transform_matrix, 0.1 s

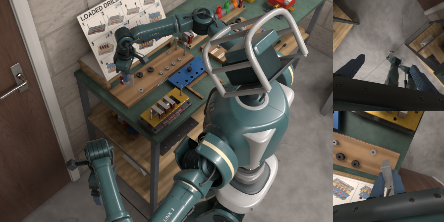R 554 -56 152, 0 0 -100, -37 93 0, 19. L 303 383 186, 0 0 -100, 39 -92 0, 110. Base. Camera -129 747 1286, 31 -52 -79, -83 -56 4
right matrix: -0.929 -0.371 -0.004 0.554 -0.371 0.929 -0.001 -0.056 0.004 0.000 -1.000 0.152; gripper: 0.019
left matrix: 0.920 0.392 0.001 0.303 0.392 -0.920 0.001 0.383 0.001 -0.001 -1.000 0.186; gripper: 0.110
base: 0.000 0.000 0.000

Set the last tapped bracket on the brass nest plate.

right matrix: -0.859 -0.511 -0.003 0.544 -0.511 0.859 -0.002 -0.061 0.004 0.000 -1.000 0.164; gripper: 0.009
left matrix: 0.920 0.392 0.002 0.303 0.392 -0.920 0.002 0.383 0.002 -0.001 -1.000 0.186
